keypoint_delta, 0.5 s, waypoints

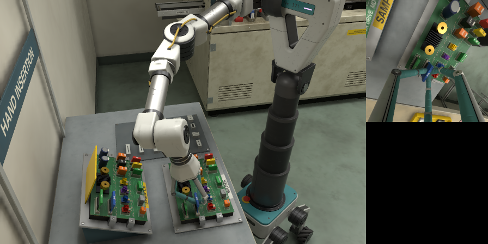R 36 826 669, 22 97 7, 96 -23 18, 2, tips 0 -5 197, 4 7 195, -4 7 195. Base. Camera 892, 0 61 79, 100 1 0

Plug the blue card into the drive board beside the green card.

R501490501481505497517496504t500522491i484480490m516481490
